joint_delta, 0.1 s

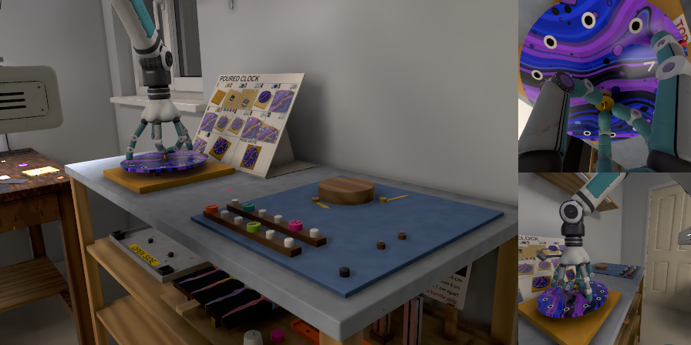R joints -40 54 83 0 43 132, 533 393 67, 0 0 -100, -5 -100 0, 20, tips 0 -18 132, 90 -29 144, 11 15 132, -10 15 133, -90 -29 144. Torso joints 803. Base. Camera 19 -708 295, 59 77 -24, 79 -61 -4

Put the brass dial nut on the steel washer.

R500505501500495500485t500504497i499500500m498497498r502497498l500500500 B500500500
